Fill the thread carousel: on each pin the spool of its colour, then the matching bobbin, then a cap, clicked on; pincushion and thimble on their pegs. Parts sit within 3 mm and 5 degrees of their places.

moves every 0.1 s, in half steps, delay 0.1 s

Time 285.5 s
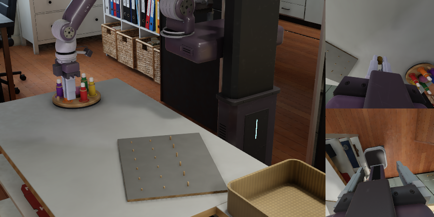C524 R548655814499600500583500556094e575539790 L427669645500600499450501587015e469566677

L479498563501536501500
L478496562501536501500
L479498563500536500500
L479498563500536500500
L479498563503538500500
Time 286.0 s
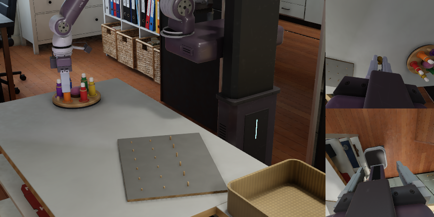C524 R548655814499600500583500556094e575539790 L421669662500600499483501598015e465564687

L478498562503538500500
L478498562500536500500
L478496564500536500500
L479496563501536501500
L478498562501536501500
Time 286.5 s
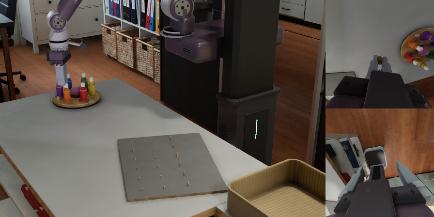C524 R548655814499600500583500556094e575539790 L414669680500600499519501598015e462564697

L478498562500538500500
L479498563500538500500
L479498563501536501500
L478498562501536501500
L479498560500536500500
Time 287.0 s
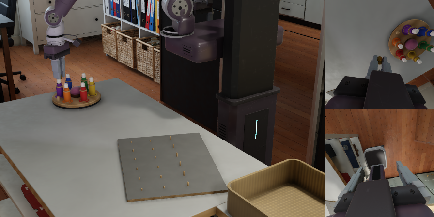C524 R548655814499600500583500556094e575539790 L407669699500600499555501584015e458565706

L481502561500536500500
L479512560501536501500
L482542554501532501500
L484572546501528501500
L490588529501518501500
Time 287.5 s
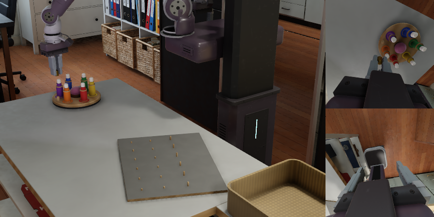C524 R548655814499600500583500556094e575539790 L402676713500600499577500564015e452575715

L496588513500508503500
L502568504
L504540498
L504518498500500500500
hold
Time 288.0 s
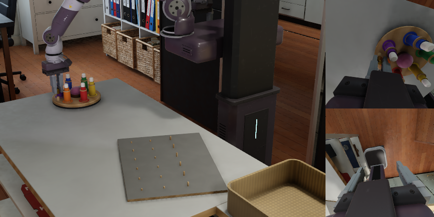C524 R548655814499600500583500556094e575539790 L400694716499600500581501559015e448587716

hold
hold
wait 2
L504496498
hold
hold
